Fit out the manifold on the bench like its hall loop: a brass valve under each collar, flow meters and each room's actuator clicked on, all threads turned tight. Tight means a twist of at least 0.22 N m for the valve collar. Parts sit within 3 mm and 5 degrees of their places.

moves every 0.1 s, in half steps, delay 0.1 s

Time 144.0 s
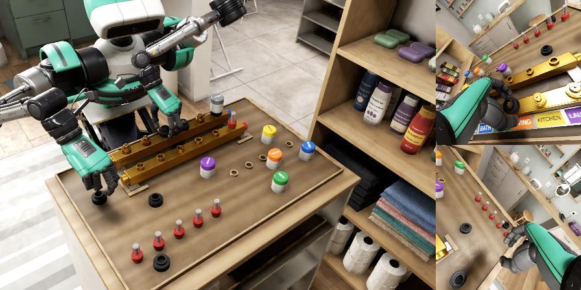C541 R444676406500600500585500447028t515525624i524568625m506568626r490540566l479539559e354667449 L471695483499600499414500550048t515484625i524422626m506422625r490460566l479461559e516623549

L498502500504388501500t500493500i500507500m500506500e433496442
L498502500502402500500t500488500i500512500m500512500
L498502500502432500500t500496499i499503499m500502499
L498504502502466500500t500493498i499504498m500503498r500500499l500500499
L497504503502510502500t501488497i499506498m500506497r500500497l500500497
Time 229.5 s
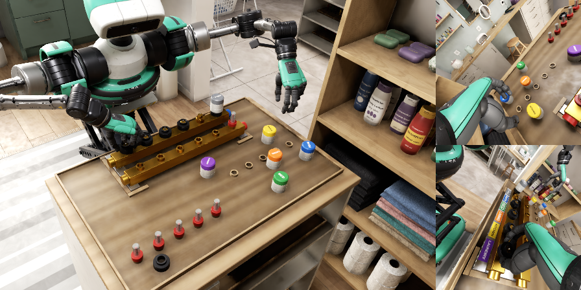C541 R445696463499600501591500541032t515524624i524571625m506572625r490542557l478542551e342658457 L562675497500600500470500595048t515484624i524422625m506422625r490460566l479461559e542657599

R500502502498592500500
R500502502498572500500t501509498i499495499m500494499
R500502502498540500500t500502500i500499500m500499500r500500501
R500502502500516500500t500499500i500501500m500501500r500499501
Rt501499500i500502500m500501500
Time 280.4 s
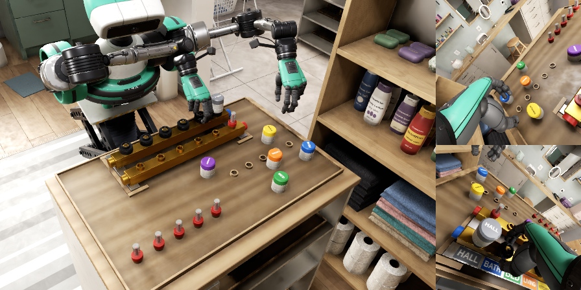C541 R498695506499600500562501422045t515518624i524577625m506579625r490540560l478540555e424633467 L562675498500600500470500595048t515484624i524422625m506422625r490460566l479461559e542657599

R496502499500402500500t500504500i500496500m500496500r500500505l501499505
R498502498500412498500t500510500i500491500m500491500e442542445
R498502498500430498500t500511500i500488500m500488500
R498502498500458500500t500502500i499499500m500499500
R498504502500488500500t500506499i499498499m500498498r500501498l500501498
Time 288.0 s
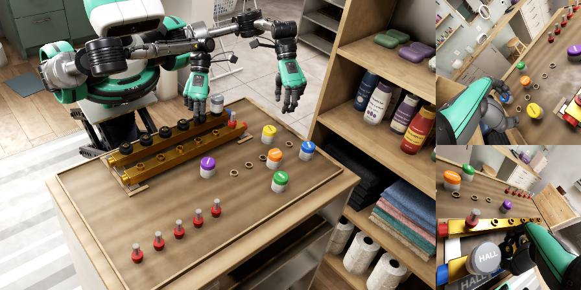C541 R499696506500600500490500401039t514522624i524575625m506576625r491540559l479540554e435634479 L562675497500600500470500595048t515484624i524422625m506422625r490460566l479461559e542657599

Rt500496500m500501500r500500502l500500502
R498502502500494500500t500496500r500500503l500499504
R498502502500470500500i500501500r500500504
R498502502500442500500t501498501r499501503l500499504
R498502500500418500500r499501503l500500502e452488455
R498502500500406500500r500500502
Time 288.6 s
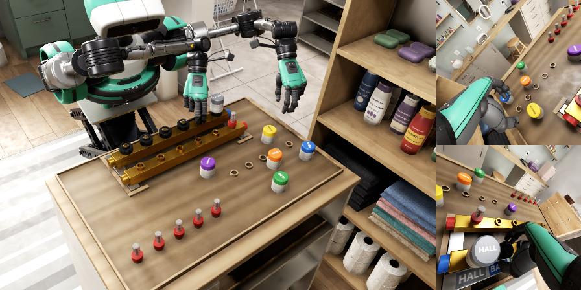C541 R499696506500600500509500400046t514516624i524577625m506578625r490540563l478539558e433633476 L563675498500600500470500595048t515484624i524422625m506422625r490460566l479461559e542657599

R496500499500400500500r500500502l501500501
R496500499500400500500e431518430
R496502499498400500500
R498504500498402500500t500504500i500497500m500497500
R498504498500412500500t500509500i500491500m500491500e442542445
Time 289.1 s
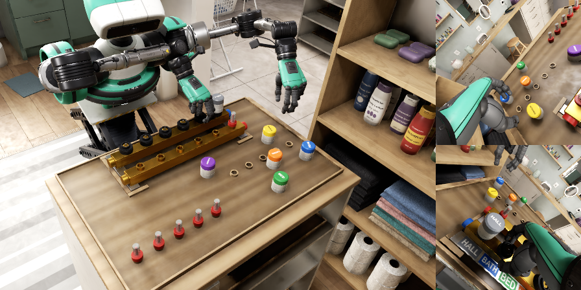C541 R498695506499600500580500441046t515516625i524577625m506578625r490540566l479539560e417636460 L562675497500600500470500595048t515484624i524422625m506422625r490460566l479461559e542657599

R499504496502428500500t500506500i500494500m500494500
R498502498500458500500t500505499i499499500m500498499r500500499l500500499
R498504502500488500500t500508498i499497499m500497498r500500497l500500498
R499502504502526500500t501514496i499493498m500494497l501500497
R499502504502556500500t501512497m500494498r500500497e526462530
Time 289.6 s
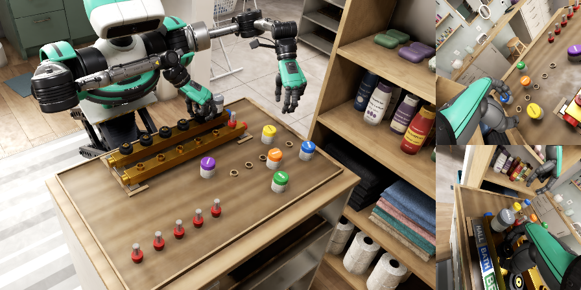C541 R498696506500600499599500487034t515524624i524574625m506573625r490540565l479539559e409644452 L563676497500600500470500595048t515484624i524422625m506422625r490460566l479461559e542657599

R501502504500582500500t502514497i499490498m500491498r500500497l501501497
R501500504500596500500
R502500502500602500500r500500497l500500498e566458572
R502500502500604500500l500500498
R502500502500604500500r500501497l500500498
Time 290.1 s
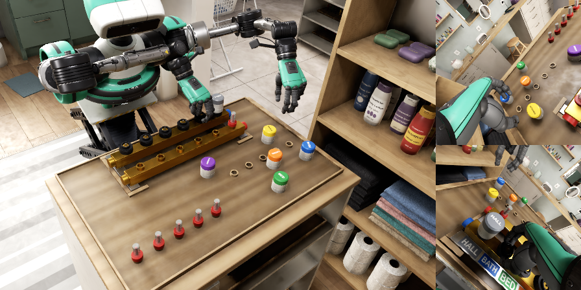C541 R498696506500600501570501429032t514525624i524572625m506572625r490540560l479540555e420635463 L563676497500600500470500595048t515484624i524422625m506422625r490460566l479461559e542657599

R502500502500602500500e562488573
R502502502500590500500i499492499r500501498l500501498
R502500502498574502500t502510498i499494499m500494499l500501499
R500502502500546502500t501503500i500498500m500498500r500500501l500500501
R500502502500514500500t500499500i500501500m500501500
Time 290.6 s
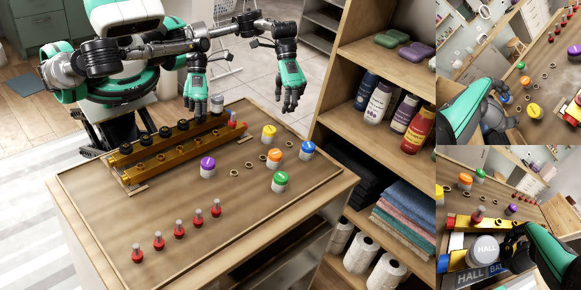C541 R499696506500600500499500400032t514525624i524572625m506572625r490541557l479540552e434634478 L562675497500600500470500595048t515484624i524422625m506422625r490460566l479461559e542657599

R500502502500476500500t500499500i500501500
R498502502500444500500t500498500i500502500m500502500
R498502500500420500500t500497500i500502500m500502500e452488455
R498502500500406500500t500494500i500505500m500504500r500499501l500499501
R498500500498400500500t501494500i499504500r500500502l500500503
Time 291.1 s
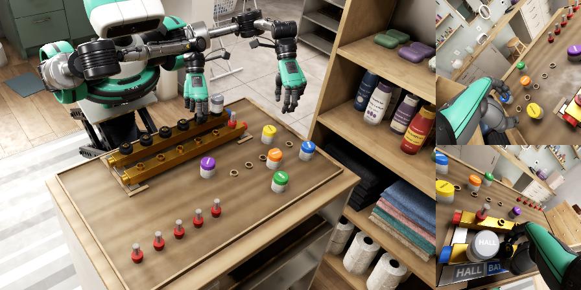C541 R498696506500600500524501403038t514522624i525575625m506575625r490541559l479540553e430633473 L562675498500600500470500595048t515484624i524422625m506422625r490460566l479461559e542657599

R496500499500398500500i499501500m500502500r500500502l500500503e431518430
R496502499500400500500r500500502l500500503
R497502497500402500500t500505500i500496500m501496500r500499506l501500504
R498504498500412500500t500511500i500492500m501491500e440540444
R498504498500428500500t500508500i500491500m500491500
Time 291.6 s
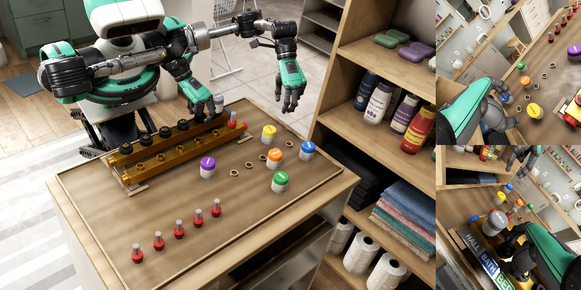C541 R498696506499600500589500455045t515517624i524577625m506578626r491540563l478539558e414639457 L562675497500600500470500595048t515484624i524422625m506422625r490460566l479461559e542657599

R498502500500458500500t501503499i500498499m500498499r499501500l500499500
R498504502502488500500t501508498i499496499m500497498r500500498l500500497
R500504502502526500500t501515496i499493498m500494497r500500497
R500502502500558500500t500514497r500500497
R502502502500582500500t501515497i499491499m500491498r500500497l501501498e546448551
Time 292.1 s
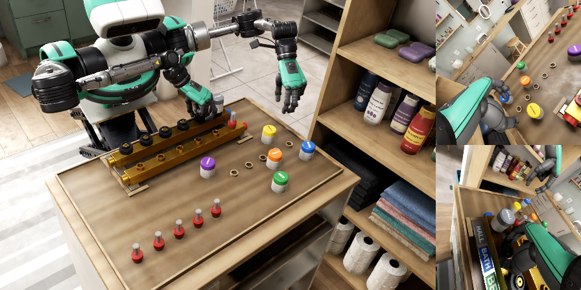C541 R498696506500600500598500481034t515524624i524573625m506573625r490540564l479539557e409643452 L563676497500600500470500595048t515484624i524422625m506422625r490460566l479461559e542657599

R502502502500596500500t501514497r500500497l501501498
R502500502500600500500t501509498i499494499m500493498r500500497l501501498
R502502502500602500500t502510498r500500497l500500498e566470574
R502502500500602500500t502512497i499493498m499492498l500500498
R500502500500600500500t502514497r500501497l500500498
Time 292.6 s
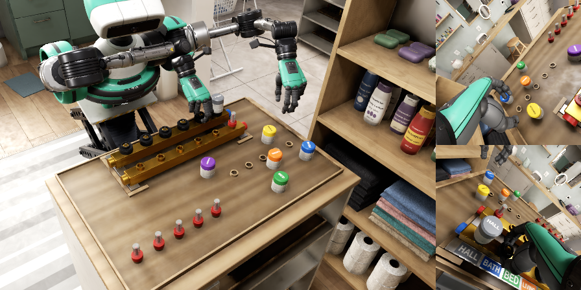C541 R498696506500600501556501417033t514524624i524572625m507573625r490540560l479540554e424634467 L563675497500600500470500595048t515484624i524422625m506422625r490460566l479461559e542657599

R500500500500588500500t502515497i499492499m499492498l500501498e549498558
R500500500500572500500t501509498i499496499m500495499r500500499l500500499
R500500500500542500500t500502500i500499500m500499500r500499501l500500501
R498502502500518500500t500499500i500501500m500501500
R498502502t500498500i500501500
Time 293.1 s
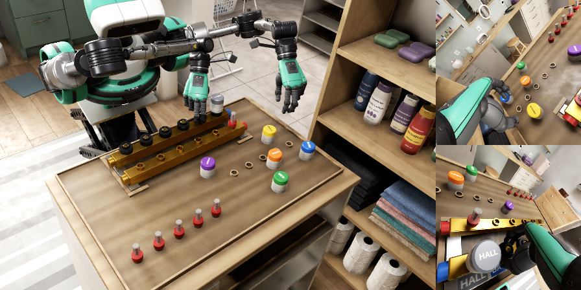C541 R499696506500600500491500400034t514524624i524572625m506573626r491540558l479541552e435634479 L563675497500600500470500595048t515484624i524422625m506422625r490460566l479461559e542657599

Rt500498500i500502500m500502500
Rt500498500i500502500m500502500
R500502500t500495500i500504500m500504500r500500502l500500501
Rt501495500m500503500r500500503l500499504
Rt501496500m500501500r500499503
R500502500500496500500r500500502l500499504
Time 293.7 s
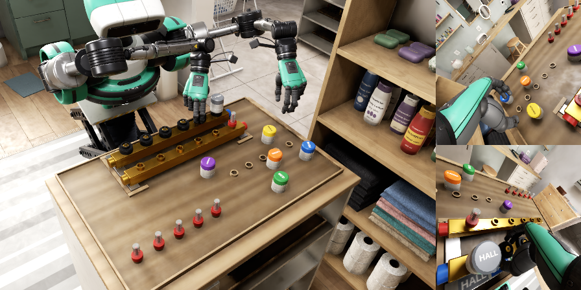C541 R499696506500600500490500401044t514518624i524577625m506578626r491540560l478540555e435634479 L562675497500600500470500595048t515484624i524422625m506422625r490460566l479461559e542657599

R500502500500472500500r500500502l501499503
R500502502500446502500t500499500r500500502l500500502
R498502500500422500500r500500502l500500501e454488455
R496502499500408500500
R496500499498400500500r499500502
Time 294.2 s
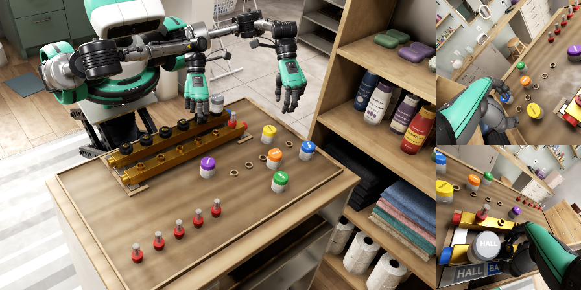C541 R499696506499600500522500402047t515516624i524578625m506578626r491539564l478539559e431634474 L563675498500600500470500595048t515484624i524422625m506422625r490460566l479461559e542657599

R496502499498398500500r499501501e431516430
R496504499500398500500r500501501
R496502499500402500500t500503500i500497500m500497500r500501501e429536431
R498502498500412500500t500508500i500491500m500491500
R498502498500426500500t500512500i500488500m500488500
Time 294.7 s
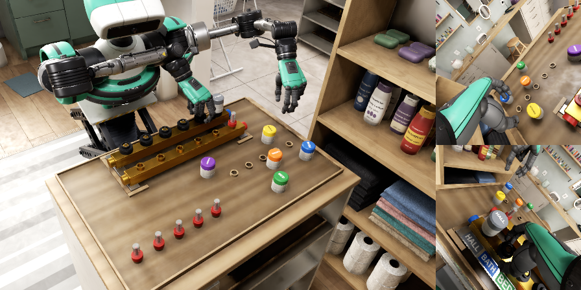C541 R498696506499600499589500454046t515516624i524577625m506577626r490540566l478539559e415639457 L563675497500600500470500595048t515484624i524422625m506422625r490460566l479461559e542657599

R498504500502454500500t500504500i499499500m500498499
R498504502502484500500t501506499i499498499m500497498r500500497l501500498
R497504503502522500500t501513497i499495498m500495497e507478514
R499502504500554500500i499493498m500493497r500500497l501501497
R501502504500580500500t501515496i499490498m500489497r500500497
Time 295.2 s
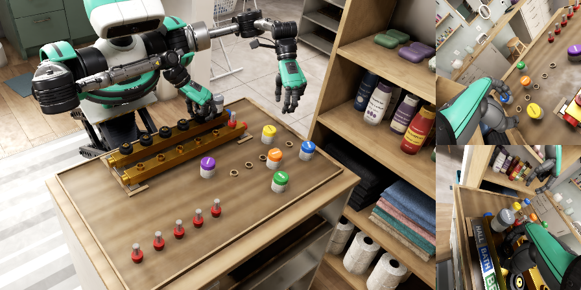C541 R498696506500600500598500482033t515524624i524572625m506573625r490540564l479539558e409644452 L563676497500600500470500595048t515484624i524422625m506422625r490460566l479461559e542657599

R503502503500594500500l501500498e560452562
R502502502500602500500r500500497l500500498
R502502502500604500500t503515497m500490498l500500498
R502502502500604500500r500501497l500500498e564478573
R502502502500600500500
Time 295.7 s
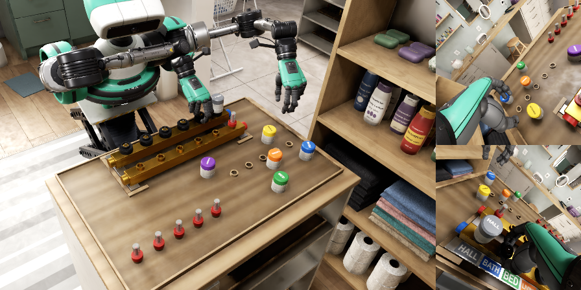C541 R498696506500600500558500418032t514524624i524571625m506572625r490540560l479540554e424635466 L562675497500600500470500595048t515484624i524422625m506422625r490460566l479461559e542657599

R502502502500590502500t504516496m500491497r500501498l500501498
R502502502500576502500t503512497i499494499m500493498
R500502502500548500500t501504499i500498499m500498499r500499500l501500500
R500502502500518500500t500499500i500501500m500501500r500499501l500499501
R500502502500480500500t500498500i500501500r500500501e487488493
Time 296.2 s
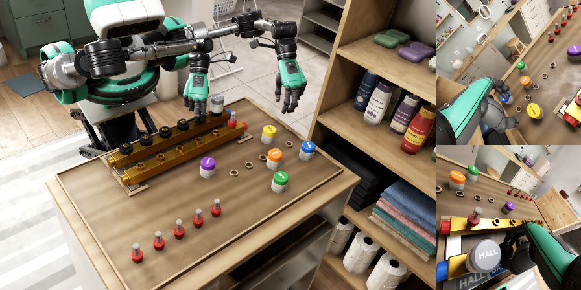C541 R499696506500600500493500400033t514524624i524571625m506572626r490541558l479541552e435635478 L562675497500600500470500595048t515484624i524422625m506422625r490460566l479461559e542657599

R500502502500448500500t500498500i500501500m500501500
R498500502500420500500t500497500i500502500m500502500
R498502502500406500500t500494500i500505500m500505500r500500501l501500501
R498502500500400500500t501494500i499506500r500500503l500500502e434504435
R496502499500400500500i499504500m500502499r500500504
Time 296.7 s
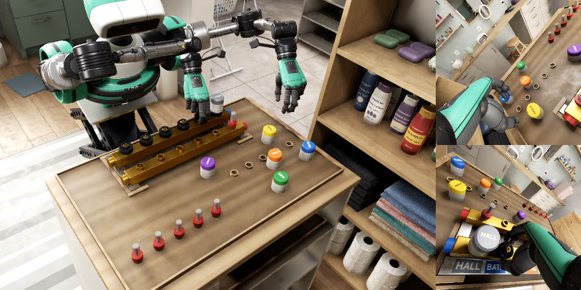C541 R499696506499600500539500408041t514520624i525575625m506576626r490541559l478540553e428634470 L562675498500600500470500595048t515484624i524422625m506422625r490460566l479461559e542657599

R496502499500400500500i499501500r500500504l500500502
R497502497500402500500t501504500i500497500m500497500r500500505l501499505e429536431
R497502497500410500500t501510500i500491500m500491500
R498502498500426498500t500512500i500488500m500489500
R500504500500454498500t500501500i500499500m500499500
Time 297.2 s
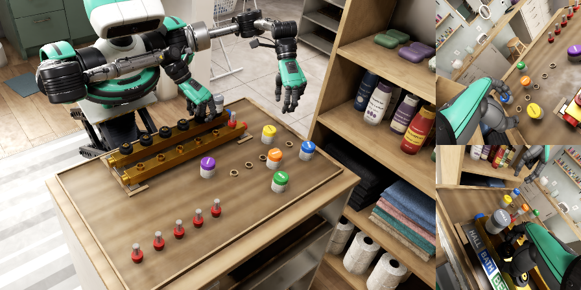C541 R498696506499600500595500468040t515520624i524575625m506575625r490540566l479539559e412641455 L562675497500600500470500595048t515484624i524422625m506422625r490460566l479461559e542657599

R500504500500484500500t500503499i500499499m500499499r500500499l500500499
R500504502500522502500t501511497i499497499m500497498r500500497l500500497e511480515
R500502502500554500500t501515497i499494499m500494498l501500497
R502502502500580500500i499494499r500500497
R502502502502596500500t502514497i499491499m500491498r500500497l501501497e558450562
